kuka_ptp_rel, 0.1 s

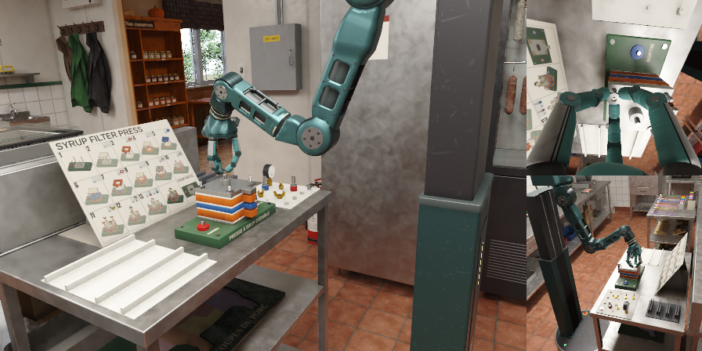R joints -8 14 110 -20 -88 -154, 498 23 141, 1 0 -100, -92 40 -1, 16, tips 0 -16 152, 14 8 152, -15 8 152. Torso joints 831. Base. Camera -231 902 435, 53 -80 -27, -84 -54 -4

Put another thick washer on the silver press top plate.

PTP_REL {A1 0.01, A2 -0.13, A3 -0.33, A4 -0.01, A5 0.44, A6 0.15}
GRIP(1.6)
SET_index({index_x 0.2, index_y -0.9, index_z 0.3})
